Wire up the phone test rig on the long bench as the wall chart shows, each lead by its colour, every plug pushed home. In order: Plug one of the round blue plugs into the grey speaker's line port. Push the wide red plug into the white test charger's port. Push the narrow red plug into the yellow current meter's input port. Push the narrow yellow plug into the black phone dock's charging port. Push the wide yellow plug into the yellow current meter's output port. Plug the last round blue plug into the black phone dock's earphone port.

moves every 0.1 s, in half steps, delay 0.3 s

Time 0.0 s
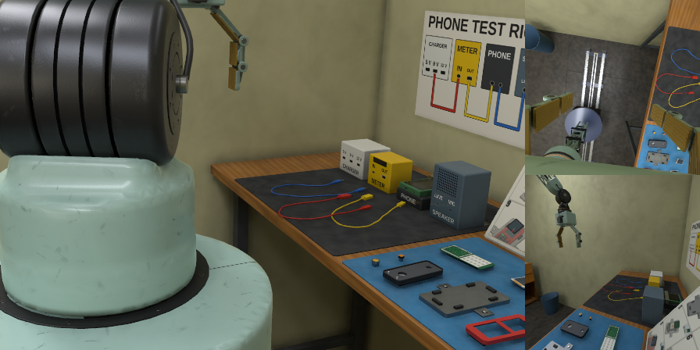C518 R465555552500600500590500543176e465386469

hold
B502500498
B507500493
B515500487
B524500480
B531500474
B538501468
B544502463
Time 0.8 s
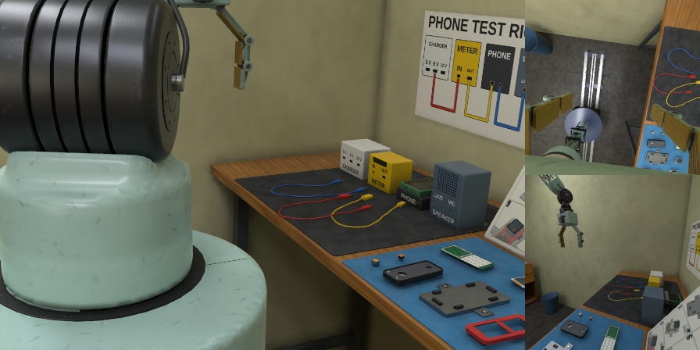C518 R468555555500600501591500541176e465386472

B550503458
B555506453
B560509449
B564511447
B566514445
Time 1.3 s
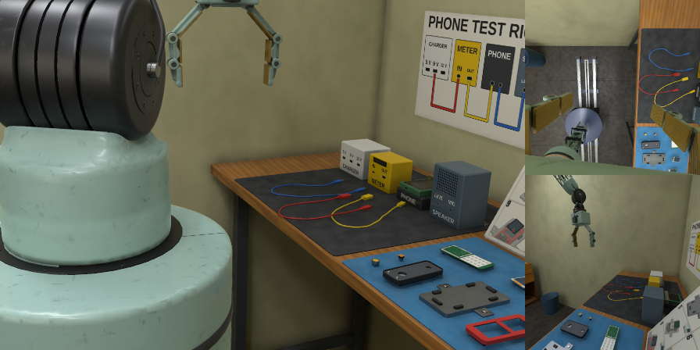C518 R483555575500600501596500528176e468386491

B567517444
B567520443
B566524443
B563526444
B560527445
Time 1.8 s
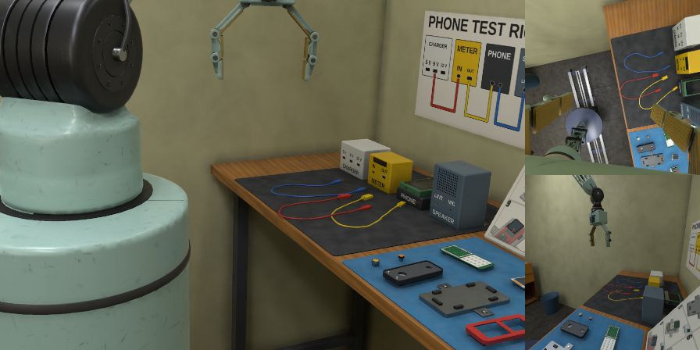C518 R501555597499600500600501509176e472386519

B556528448
B551529451
B545528456
B540526460
B534524465
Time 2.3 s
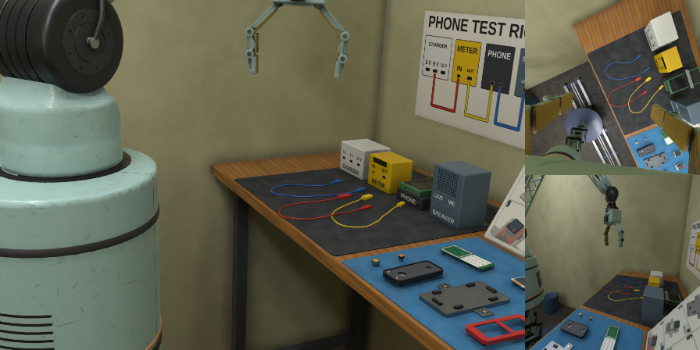C518 R520555616499600500599501486176e475386545

B527521470
B521517476
B515513483
B509508489
hold
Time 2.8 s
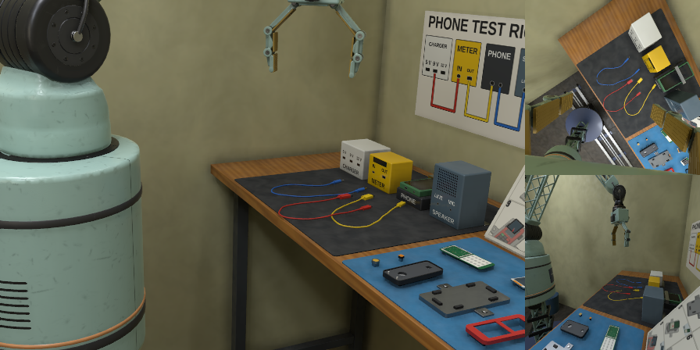C518 R530555622500600500596500473176e476386559

hold
hold
hold
hold
hold
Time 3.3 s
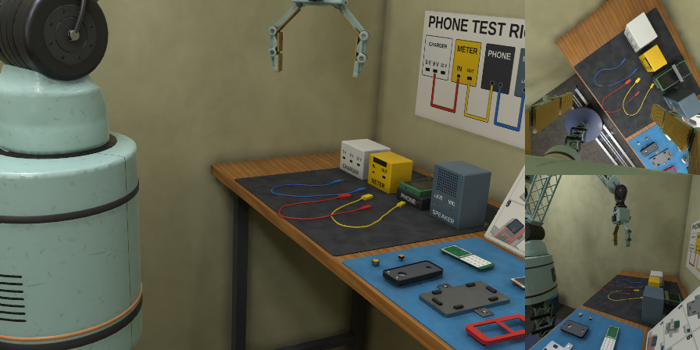C518 R532555623500600500595500470176e476386563

R509514505500502500460
R522532511500506500460
R538558518500512500460
R549578524500520500460
R557588526500526500460
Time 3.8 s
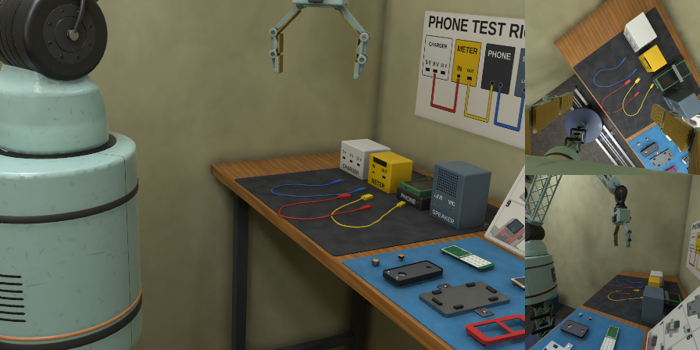C518 R533557624500600500595500469176e476387563

R559590527501528498460
R557588526503530497460
R558590529503532497460
R558590529501530496460
R555590526502530494460
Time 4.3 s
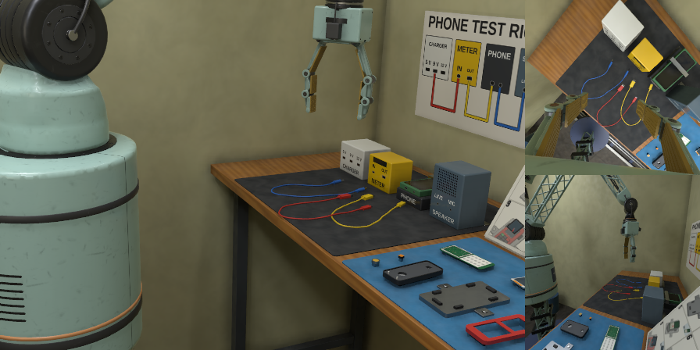C518 R547579630498600499586501449113e493403576

R549590524504526495460
R542586519504522495461
R529570513504516495500
R517550507504508495500
R508526502503504497500
